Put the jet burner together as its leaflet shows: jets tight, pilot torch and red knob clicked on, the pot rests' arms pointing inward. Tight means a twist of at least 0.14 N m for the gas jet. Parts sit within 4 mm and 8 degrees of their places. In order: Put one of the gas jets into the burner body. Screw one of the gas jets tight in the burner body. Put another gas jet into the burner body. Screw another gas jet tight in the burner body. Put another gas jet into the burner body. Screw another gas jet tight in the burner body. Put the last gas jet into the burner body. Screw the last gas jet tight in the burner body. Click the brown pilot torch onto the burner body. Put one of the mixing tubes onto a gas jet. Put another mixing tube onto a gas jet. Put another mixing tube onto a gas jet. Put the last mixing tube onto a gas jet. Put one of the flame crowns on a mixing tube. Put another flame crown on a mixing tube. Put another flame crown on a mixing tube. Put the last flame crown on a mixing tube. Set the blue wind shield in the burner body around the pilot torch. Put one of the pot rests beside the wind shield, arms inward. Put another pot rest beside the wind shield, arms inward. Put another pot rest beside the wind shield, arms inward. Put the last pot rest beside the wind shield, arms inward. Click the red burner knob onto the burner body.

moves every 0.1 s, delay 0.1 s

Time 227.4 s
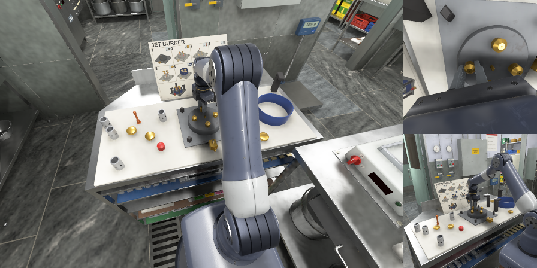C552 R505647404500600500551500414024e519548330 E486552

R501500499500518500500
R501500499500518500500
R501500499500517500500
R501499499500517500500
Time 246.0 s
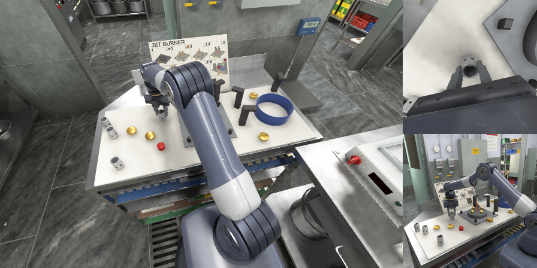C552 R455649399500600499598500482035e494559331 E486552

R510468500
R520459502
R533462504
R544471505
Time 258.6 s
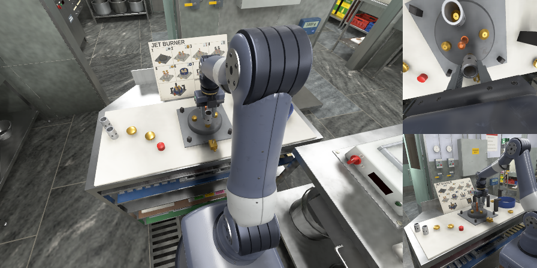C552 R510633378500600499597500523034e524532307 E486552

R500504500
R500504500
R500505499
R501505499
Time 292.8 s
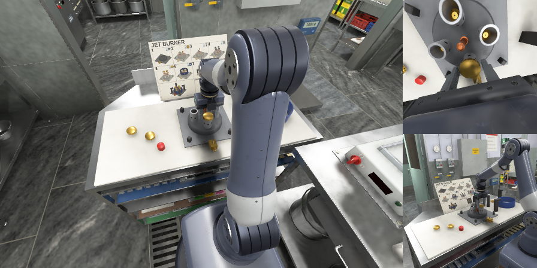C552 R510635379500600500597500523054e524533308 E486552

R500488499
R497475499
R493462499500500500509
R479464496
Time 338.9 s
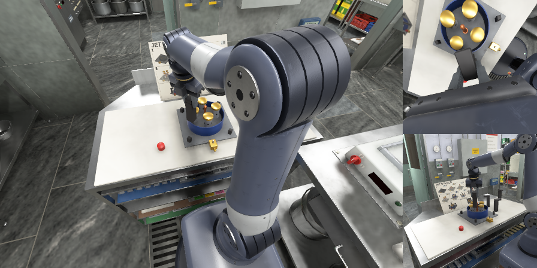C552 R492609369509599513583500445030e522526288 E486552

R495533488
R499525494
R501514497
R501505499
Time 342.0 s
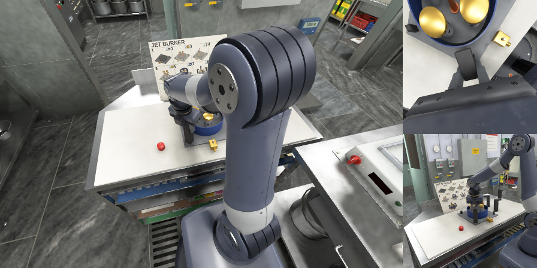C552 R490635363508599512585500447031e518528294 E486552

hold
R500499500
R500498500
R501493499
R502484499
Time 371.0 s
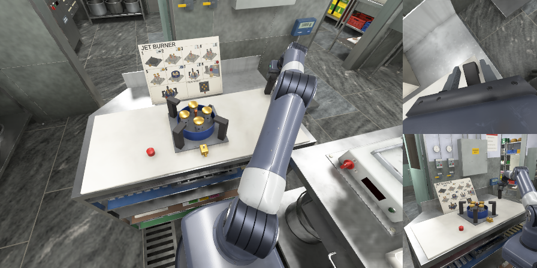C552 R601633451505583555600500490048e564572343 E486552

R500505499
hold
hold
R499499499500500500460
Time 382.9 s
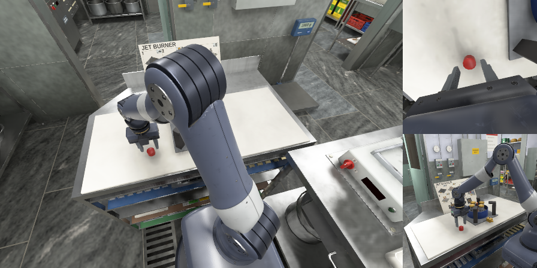C552 R448650348500600500597500523051e496538303 E486552

R501516500
R501512500
R501508500
R501504500
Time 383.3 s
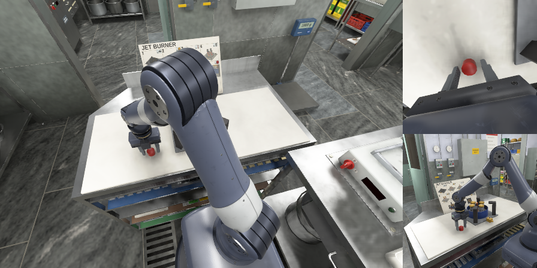C552 R448656348500600499597500523051e493540305 E486552

hold
hold
R501499500500500500460
R501499500500500500460
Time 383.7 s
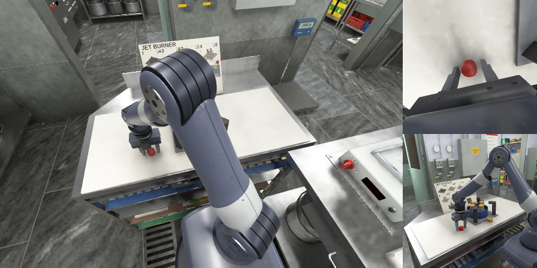C552 R448657348500600500597500523050e493541306 E486552

R501499499500500500460
R501499499500500500462
hold
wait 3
R501492500
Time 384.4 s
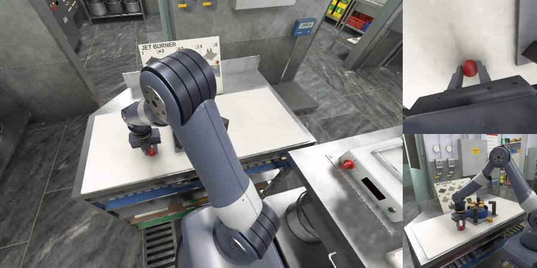C552 R448657348501600500597500523033e493541306 E486552

R501483500
R503470500
R505459500
R509452500
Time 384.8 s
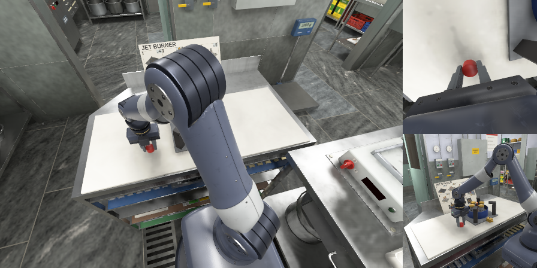C552 R449648348500600500597500523033e496538303 E486552

R514451500
R520454500
R526457500500500500500
R535464501
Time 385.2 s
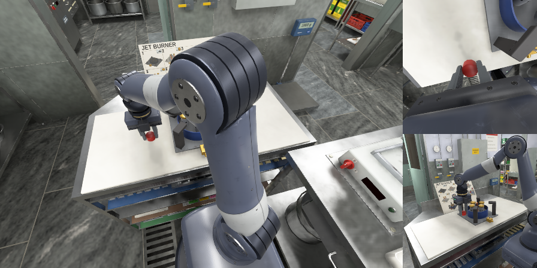C552 R455627349500600500597500523033e506531295 E486552

R542472501
R547482502
R550491502
R551499502
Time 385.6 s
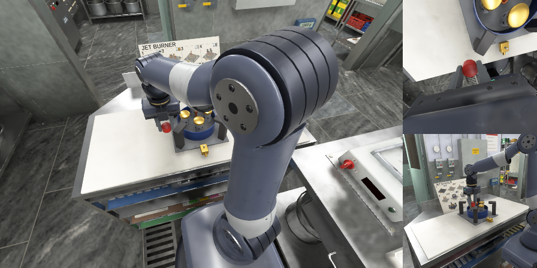C552 R474617349500600500597500523033e518526287 E486552

R550506502
R548515502
R544523501
R537532501
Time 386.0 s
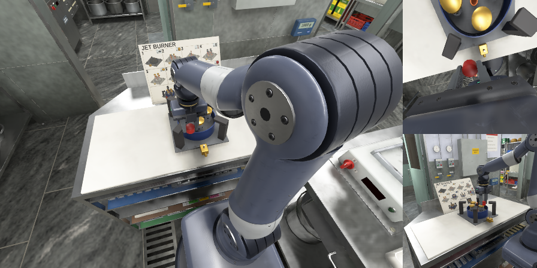C552 R495621349500600499597500523033e526525281 E486552

R528539501
R518541501
R510536501
R505526500
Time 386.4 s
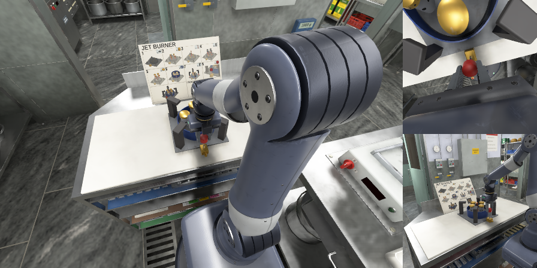C552 R505637349500600499597500523033e526526286 E486552

R502516500
R501507499
hold
hold
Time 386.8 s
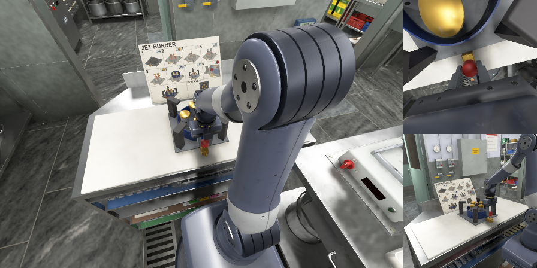C552 R506644349500600499597500523033e524527291 E486552

R500499500
hold
hold
R500500500
hold
R500500500
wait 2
R500500500
R500501500
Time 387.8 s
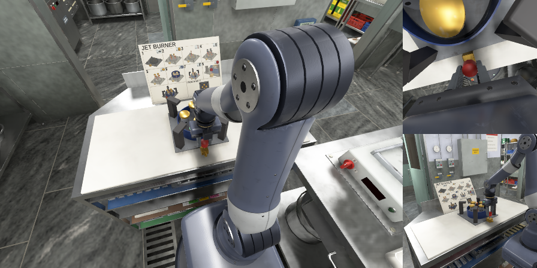C552 R506644350500600499597500523033e524527291 E486552

R500503500
R500505499
R500505499
R501505500
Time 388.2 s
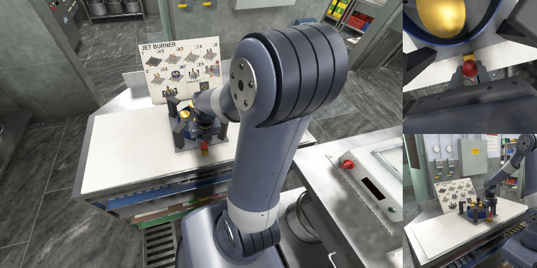C552 R506645349500600499597500523033e524527293 E486552

R501505500
R501505499
R500505499
R500506499
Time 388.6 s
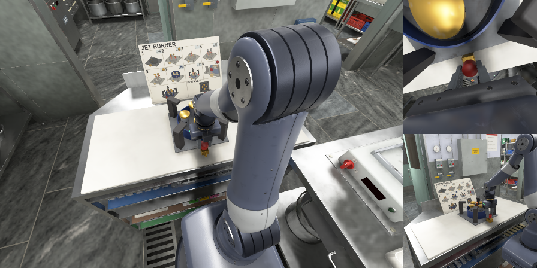C552 R506648350500600500597500523033e523528294 E486552

R501506499500500500500
R501505499
R501505500
R501507500
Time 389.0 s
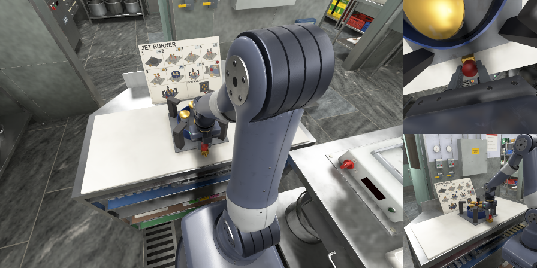C552 R506650350500600500597500523033e523528296 E486552

R501510499
R501510499
R500500500
hold
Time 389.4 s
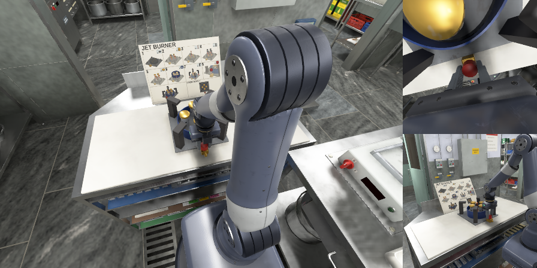C552 R505650350500600500597500523033e522528297 E486552

hold
R501499500
hold
hold
R501498499
hold
R501497499
hold
hold
R501499499500500500500
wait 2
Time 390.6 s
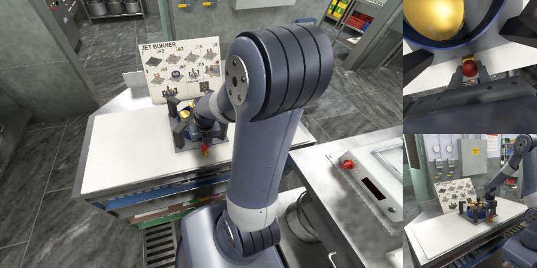C552 R506650350500600500597500523033e523528296 E486552

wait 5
R501500500500500500510
R501500499500500500509
hold
R500499500
R500497500
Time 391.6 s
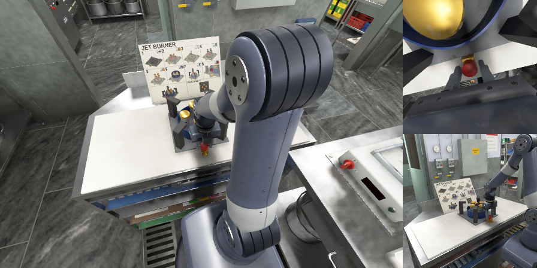C552 R506650349500600500597500523042e523528296 E486552

R500491500
R501483499
R501470499
R501460499500500500540
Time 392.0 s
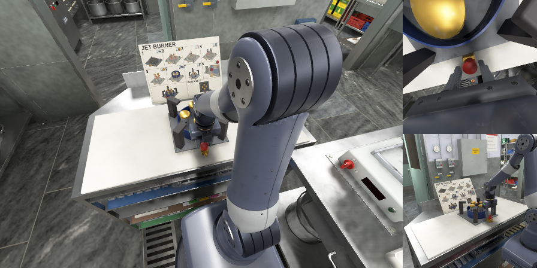C552 R506646349500600500597500523042e524527293 E486552

R500455499499500500540
R500455499499500500540
R501454499500500500540
R502455498500500500540
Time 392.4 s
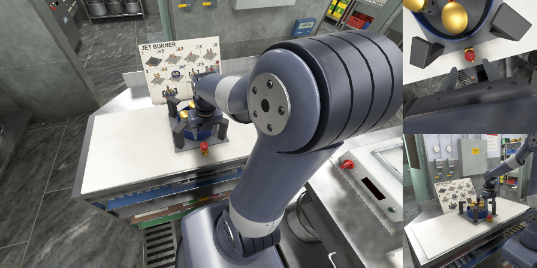C552 R506627349500600500597500523065e527525281 E486552

R502459496500500500536
R502467494
R503482491
R503494491
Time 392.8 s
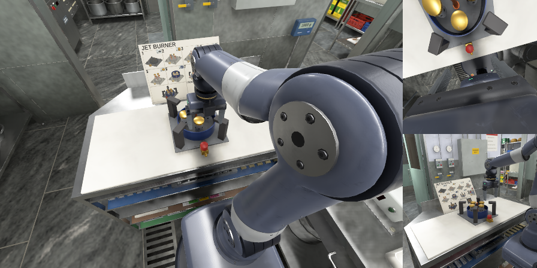C552 R506610348500600500597500523101e530524271 E486552

R503500494
hold
hold
hold
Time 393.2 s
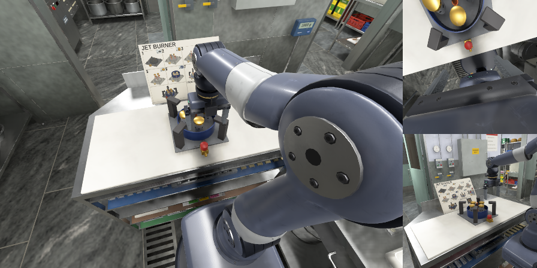C552 R507608345500600500597500523110e531524268 E486552

hold
hold
hold
hold
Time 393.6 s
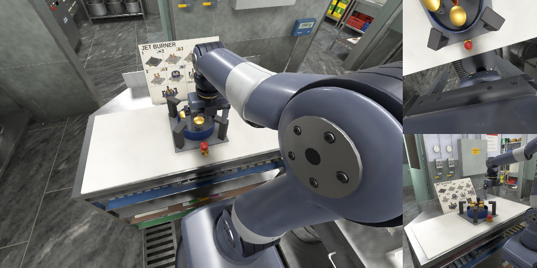C552 R507608345500600500597500523110e531524269 E486552

hold
hold
hold
hold
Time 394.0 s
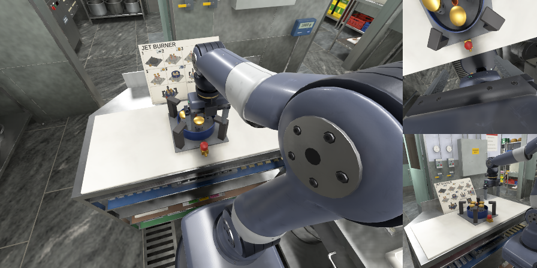C552 R507608345500600500597500523110e531524269 E486552

done
